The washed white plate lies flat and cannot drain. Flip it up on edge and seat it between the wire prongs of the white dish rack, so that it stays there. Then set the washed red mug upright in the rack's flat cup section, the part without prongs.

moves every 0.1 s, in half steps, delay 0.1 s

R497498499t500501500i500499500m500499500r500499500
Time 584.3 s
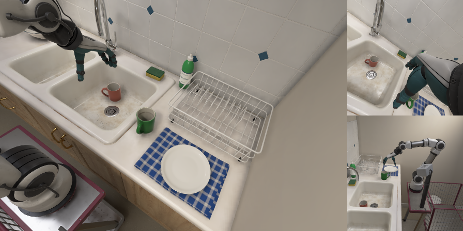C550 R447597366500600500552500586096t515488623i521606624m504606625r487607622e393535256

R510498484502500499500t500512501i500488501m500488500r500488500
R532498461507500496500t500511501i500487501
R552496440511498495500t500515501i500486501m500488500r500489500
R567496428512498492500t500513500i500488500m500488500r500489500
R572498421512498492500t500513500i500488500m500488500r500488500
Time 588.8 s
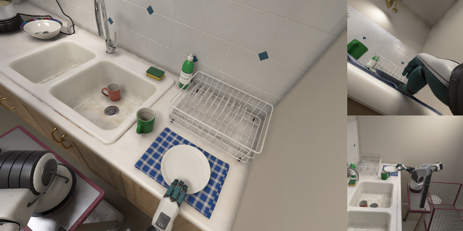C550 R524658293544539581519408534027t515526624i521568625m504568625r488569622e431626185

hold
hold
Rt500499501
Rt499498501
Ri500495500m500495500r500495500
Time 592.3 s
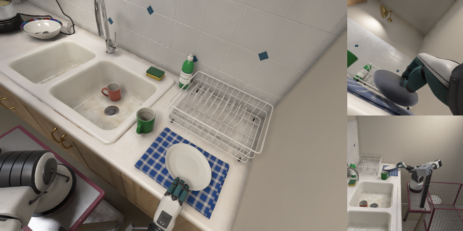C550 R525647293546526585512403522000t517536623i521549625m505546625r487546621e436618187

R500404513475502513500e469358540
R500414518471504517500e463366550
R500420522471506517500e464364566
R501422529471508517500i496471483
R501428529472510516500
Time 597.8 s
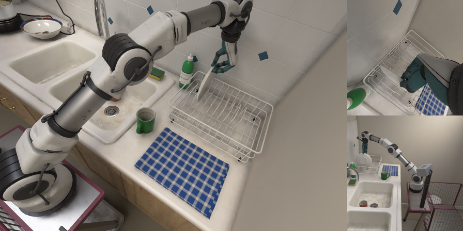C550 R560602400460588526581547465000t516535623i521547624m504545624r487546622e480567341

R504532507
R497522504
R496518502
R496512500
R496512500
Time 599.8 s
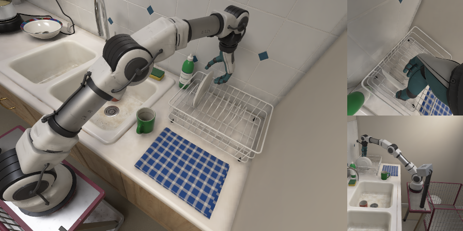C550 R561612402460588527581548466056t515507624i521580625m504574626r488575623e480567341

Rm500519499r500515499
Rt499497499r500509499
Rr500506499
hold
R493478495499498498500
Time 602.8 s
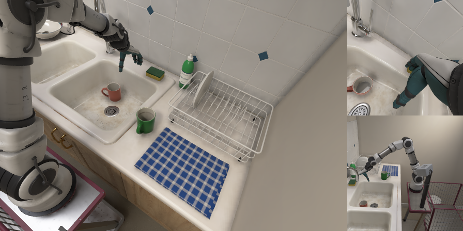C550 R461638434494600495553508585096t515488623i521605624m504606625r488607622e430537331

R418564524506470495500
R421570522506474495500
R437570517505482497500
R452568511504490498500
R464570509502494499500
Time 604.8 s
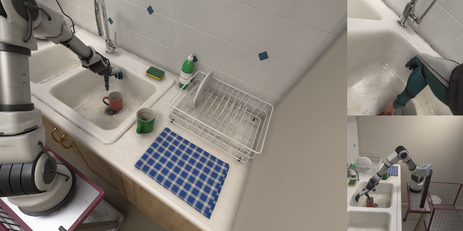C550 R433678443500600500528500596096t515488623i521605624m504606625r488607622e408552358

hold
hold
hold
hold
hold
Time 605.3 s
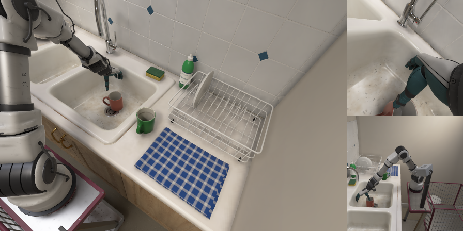C550 R433678443500600500528500596096t515488623i521605624m504606625r488607622e408552358

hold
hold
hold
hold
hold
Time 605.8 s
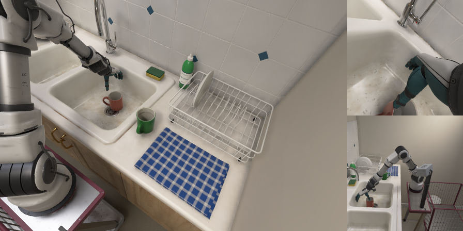C550 R433678443500600500528500596096t515488623i521605624m504606625r488607622e408552358

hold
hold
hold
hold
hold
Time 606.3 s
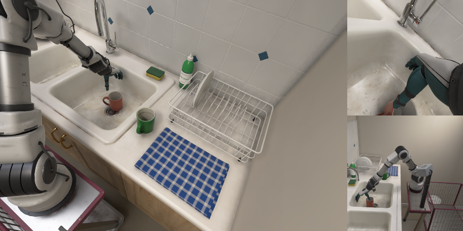C550 R433678443500600500528500596096t515488623i521605624m504606625r488607622e408552358

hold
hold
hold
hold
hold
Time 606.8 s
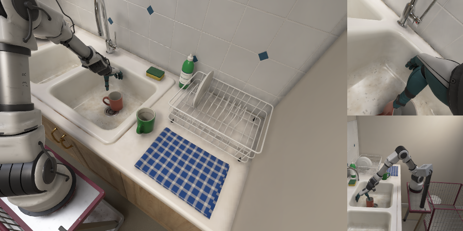C550 R433678443500600500528500596096t515488623i521605624m504606625r488607622e408552358

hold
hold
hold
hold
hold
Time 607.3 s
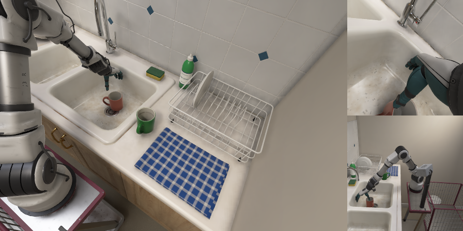C550 R433678443500600500528500596096t515488623i521605624m504606625r488607622e408552358

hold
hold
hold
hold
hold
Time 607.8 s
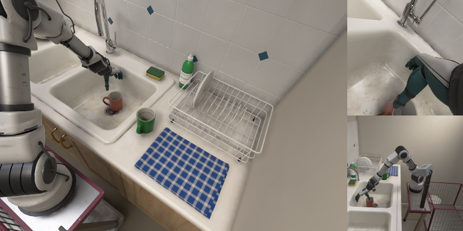C550 R433678443500600500528500596096t515488623i521605624m504606625r488607622e408552358

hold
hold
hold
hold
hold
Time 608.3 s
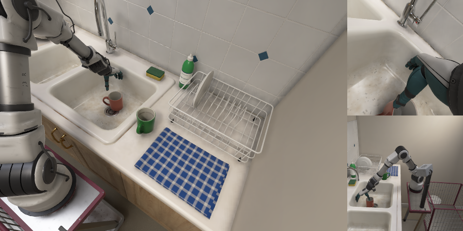C550 R433678443500600500528500596096t515488623i521605624m504606625r488607622e408552358

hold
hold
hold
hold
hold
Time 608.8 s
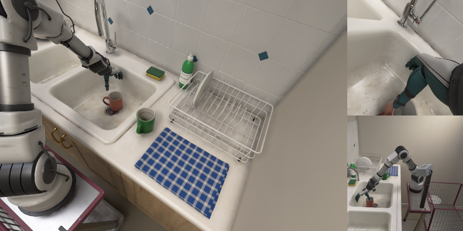C550 R433678443500600500528500596096t515488623i521605624m504606625r488607622e408552358

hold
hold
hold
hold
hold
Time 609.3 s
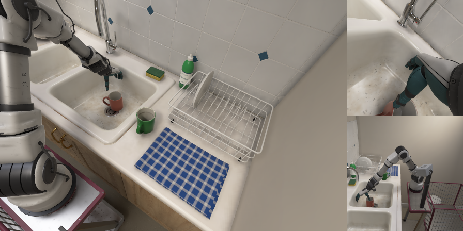C550 R433678443500600500528500596096t515488623i521605624m504606625r488607622e408552358

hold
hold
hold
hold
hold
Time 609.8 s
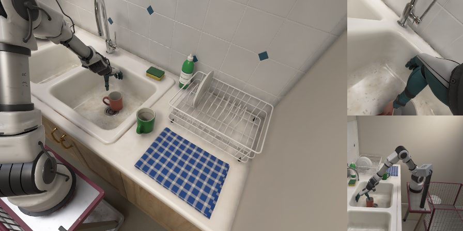C550 R433678443500600500528500596096t515488623i521605624m504606625r488607622e408552358

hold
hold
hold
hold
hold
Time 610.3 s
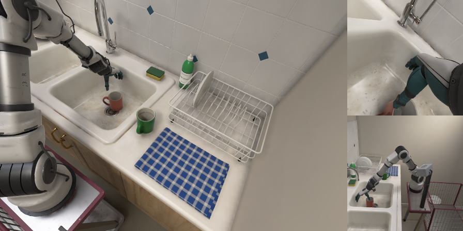C550 R433678443500600500528500596096t515488623i521605624m504606625r488607622e408552358

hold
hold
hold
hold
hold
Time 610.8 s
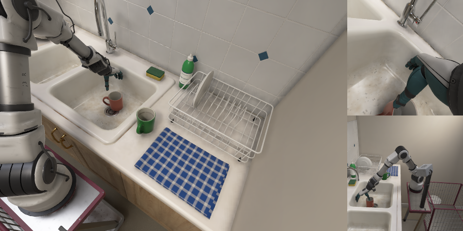C550 R433678443500600500528500596096t515488623i521605624m504606625r488607622e408552358

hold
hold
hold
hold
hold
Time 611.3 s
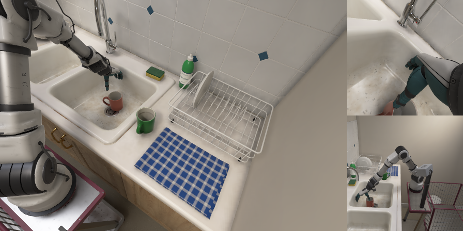C550 R433678443500600500528500596096t515488623i521605624m504606625r488607622e408552358

hold
R507496474
R516498452e492488484
R519500436
R521506431
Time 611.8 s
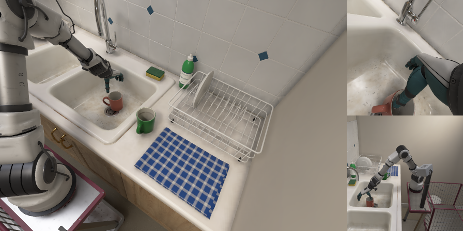C550 R435678437500600500528500596096t515488623i521605624m504606625r488607622e407551357

R520508438
R515508450
R507504470
hold
hold
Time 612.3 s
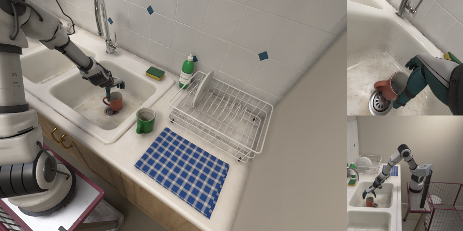C550 R439680425500600500528500596096t515488623i521605624m504606625r488607622e406548353

hold
hold
R499496498
hold
hold
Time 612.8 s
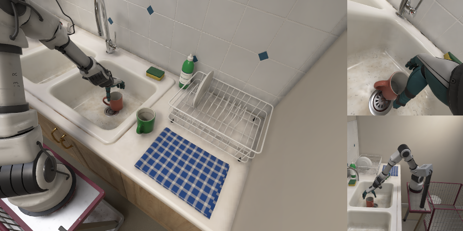C550 R439680425500600500528500596096t515488623i521605624m504606625r488607622e406548353

hold
hold
hold
hold
hold
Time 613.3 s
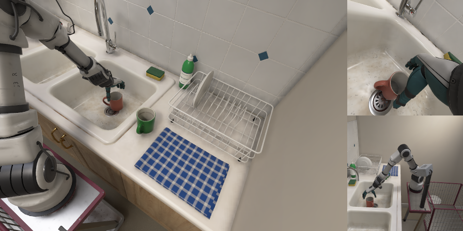C550 R439680425500600500528500596096t515488623i521605624m504606625r488607622e406548353

hold
hold
hold
hold
hold
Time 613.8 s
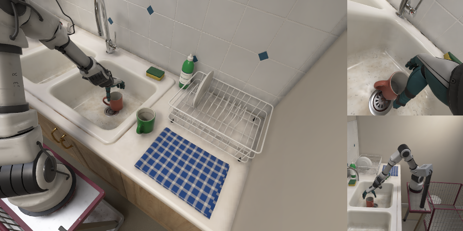C550 R439680425500600500528500596096t515488623i521605624m504606625r488607622e406548353

hold
hold
hold
hold
hold
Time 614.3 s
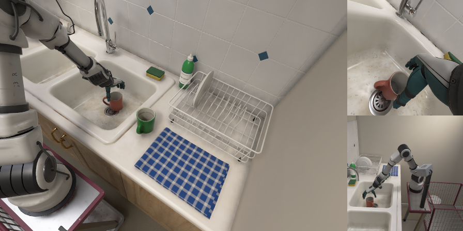C550 R439680425500600500528500596096t515488623i521605624m504606625r488607622e406548353

hold
hold
hold
hold
hold
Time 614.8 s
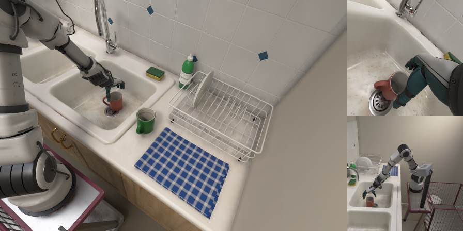C550 R439680425500600500528500596096t515488623i521605624m504606625r488607622e406548353

hold
hold
hold
hold
hold
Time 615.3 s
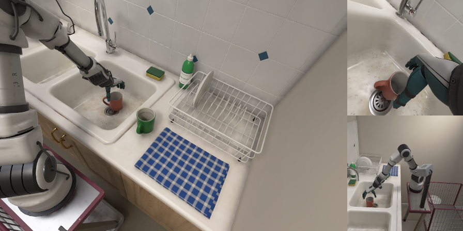C550 R439680425500600500528500596096t515488623i521605624m504606625r488607622e406548353

hold
hold
hold
hold
hold
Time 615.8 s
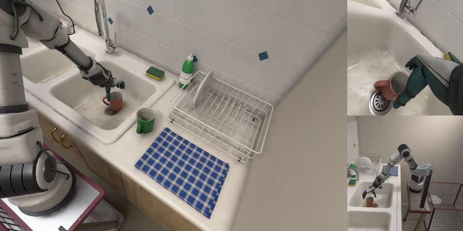C550 R439680425500600500528500596096t515488623i521605624m504606625r488607622e406548353

hold
hold
hold
hold
hold
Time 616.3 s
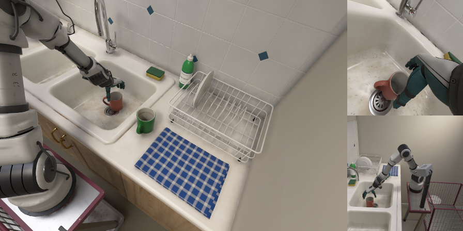C550 R439680425500600500528500596096t515488623i521605624m504606625r488607622e406548353

hold
hold
hold
hold
hold
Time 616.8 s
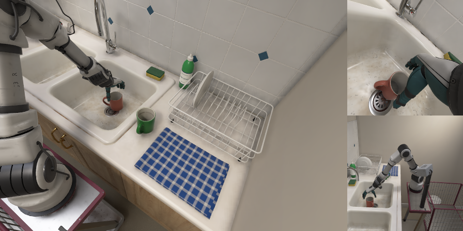C550 R439680425500600500528500596096t515488623i521605624m504606625r488607622e406548353

hold
hold
hold
hold
hold
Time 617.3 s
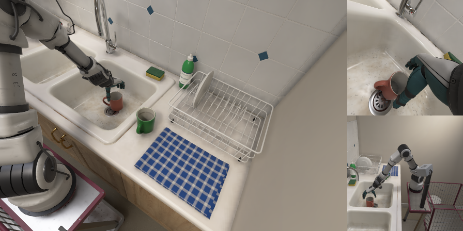C550 R439680425500600500528500596096t515488623i521605624m504606625r488607622e406548353

hold
hold
hold
hold
hold
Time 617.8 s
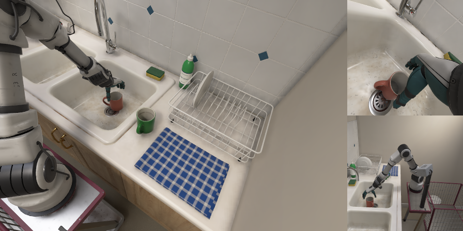C550 R439680425500600500528500596096t515488623i521605624m504606625r488607622e406548353

hold
hold
hold
hold
hold
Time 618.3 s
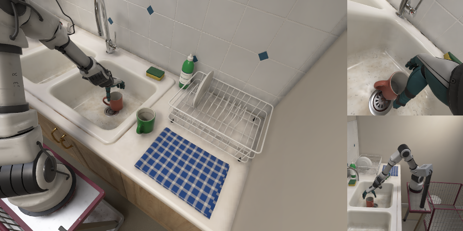C550 R439680425500600500528500596096t515488623i521605624m504606625r488607622e406548353

hold
hold
hold
hold
hold
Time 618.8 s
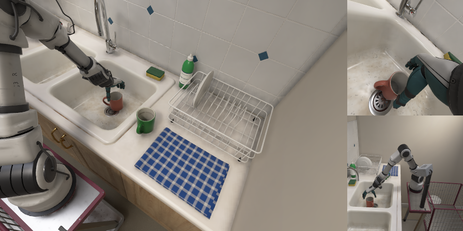C550 R439680425500600500528500596096t515488623i521605624m504606625r488607622e406548353

hold
hold
R499500498t500502501i500499501m500498500r500499500
R500514500t500511502i500490501m500495500r500495500
R500528500498502501500i500491501m500495500
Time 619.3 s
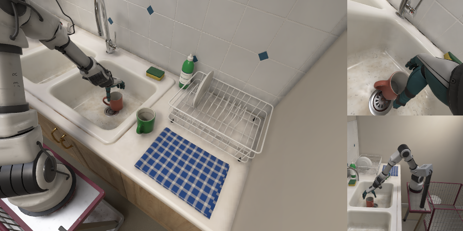C550 R439680425500600500528500596096t515488623i521606624m504606625r488606622e406548353

R500538500t500508501m500494501r500496500
R499544498t500504500i500495500m500494500r500496500
R499536498t500503500i500494500r500496500
R499528498t500503500i500494500m500496500r500496500
R499514498t500504500i500494500m500495500r500496500
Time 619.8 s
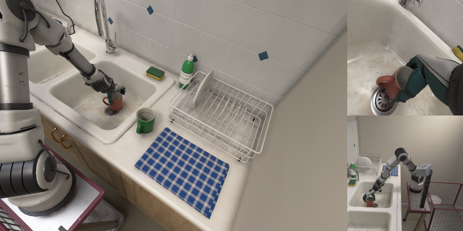C550 R439691425500600499528501596079t515500625i521592625m504597625r488598622e404555362

R497506499t500499500i500499500m500495500r500496500
Rm500495500r500496500
R499500498m500495500r500495500
Rm500495500r500495500
Rt501508501i500494501m500498500r500492500
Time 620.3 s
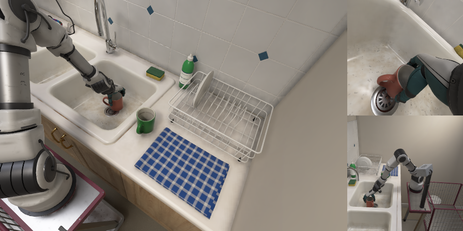C550 R439692425500600499528501596077t515499624i521591625m504591625r488592622e403557364

Rt501527499i499484500m500494499
Rt502545495i499475499m500489499
Rt503547492i499472497m500486498
Rt503546491i499470496m500483498r500498500
R499492498
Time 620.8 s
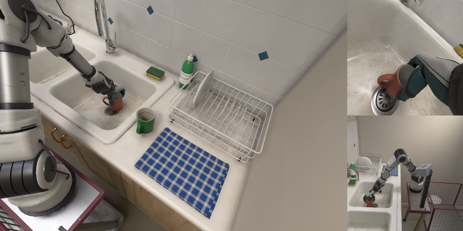C550 R439692425500600499528501596071t515505625i521590625m504590625r488585622e403557364

R497468499i500469496
R497438499i500469496m501483498r500493499
R499414498502500499500
R502404495
R507396492502502499500
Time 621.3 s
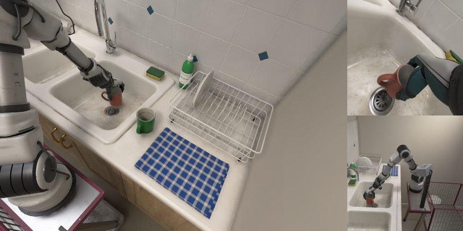C550 R439679424500600500528500596070t515505625i521590625m504590625r488584621e406549355

R513392491500504500500
R515392490500504500500
R520390486500506500500
R522388482500508500500
R528392477500510500500
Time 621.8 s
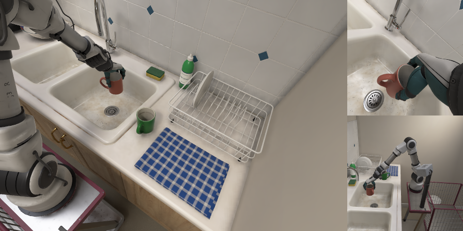C550 R444651422500600500533500595070t515505625i521590625m504590625r487584621e418535330

R536410460500512500500
R544422446500516500500
R552434435500520500500
R558442428501522502500
R559446423500522500500
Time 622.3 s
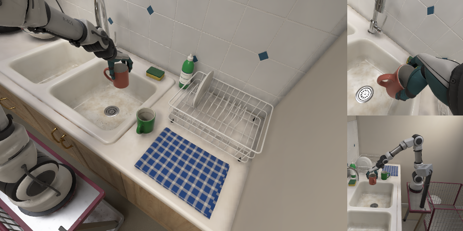C550 R456630409500600500546500589070t515505625i521590625m504590625r487584621e421529307

R561444422500524500500t501545491
R559446425500522500500
R559446425500522500500
R566450426499522498500
R570456431499522498500
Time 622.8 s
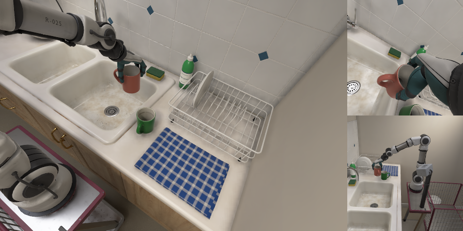C550 R472617388500600501564499577070t514504625i521589625m504590625r487584621e413527290

R580466437498524501500
R587476442500524500500
R594486446499522498500
R594488450499522498500
R595488449499522498500
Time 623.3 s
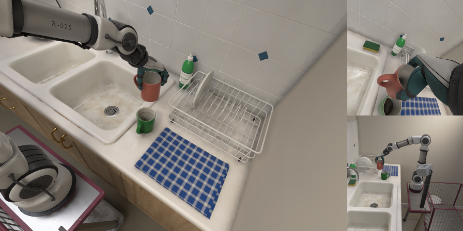C550 R496611372500600500578500562070t514504625i521589625m504590625r487584621e412527287

R592488451500520500500
R592488451500522500500
R595490454499522498500
R592492465499518498500
R589496477499514498500
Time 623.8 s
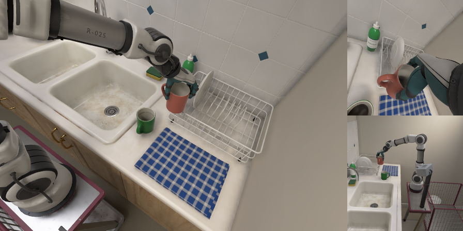C550 R522609360500600500589500545070t514504625i521589625m504590625r487584621e421527294

R584500493499512498500
R579504505500510500500
R575504511502506499500
R576506513501506497500
R577506515499506498500
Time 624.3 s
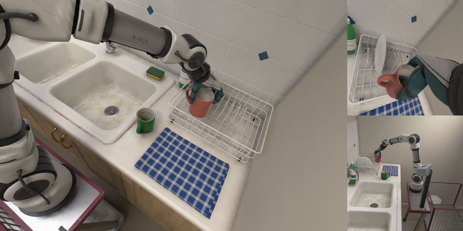C550 R545611359500600500593500537070t514504625i521589625m504590625r487584621e436531306

R575506516500506500500
R569504512502506499500
R559502510501504497500
R532498506499502498500
R508496503
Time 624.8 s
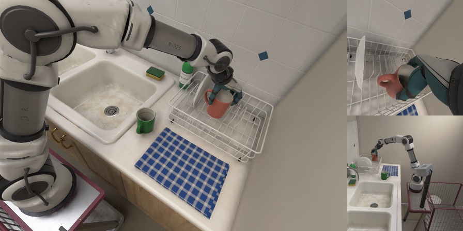C550 R562614363500600500594500533070t514504625i521589625m504590625r487584621e451537315

hold
hold
hold
hold
R496494500
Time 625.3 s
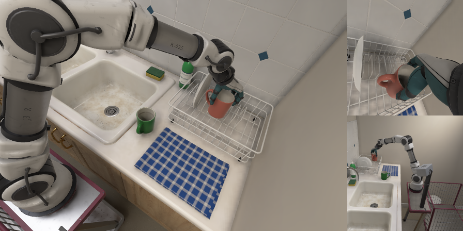C550 R564614363500600500595500533070t514504625i521589625m504590625r487584621e453538316

R494492501
hold
hold
hold
R496524497
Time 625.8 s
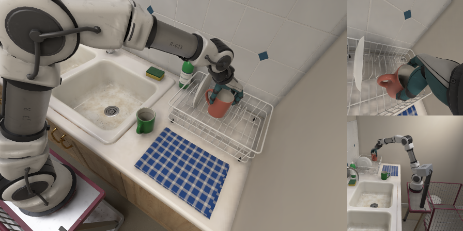C550 R563614363500600500594500533070t514504625i521589625m504590625r487584621e452538316

R496554497502502499500
R499572498
R497574499
R497570499
R497566499
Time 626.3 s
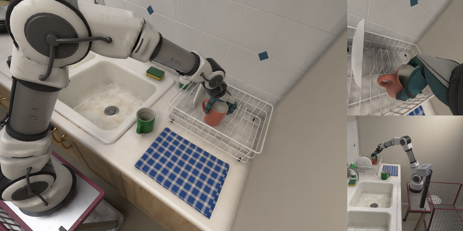C550 R563630363500600501595500532070t514504625i521589625m504590625r487584621e456540318

R497548499500500500500
R497534499
R497522499
R497516499
Rt503545491i499470496m500483498r501494500
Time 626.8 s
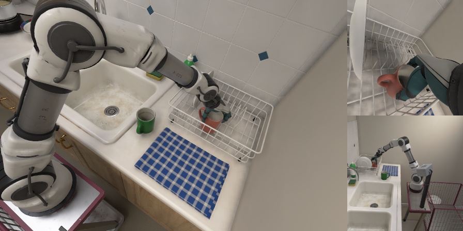C550 R564642363500600500595500532070t514504625i521589625m504590625r487584621e460543321

R497498499
hold
hold
R497494499
hold
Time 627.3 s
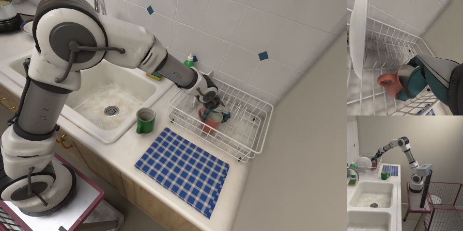C550 R564643363500600501595500532070t515504624i521589625m504590625r488583622e461543321

hold
hold
R497498499t501529498i499482499m500490499r501497500
Rt500505500i500497500m500498500r500499500
Rt500498500i500502500m500502500r500502500
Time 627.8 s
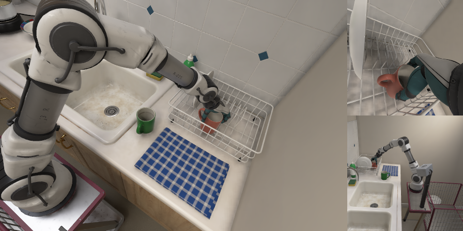C550 R564643363500600501595500532071t515504624i521589625m504590625r488583622e461543321

Rt500497500i500504500m500504500r500504500
Rt500493500i500508500m500508500r500512500
Rt500485498i500516499m500516500r500519500
Rt500484497i500512499m500513500r500515500
Rt500492498r500510500
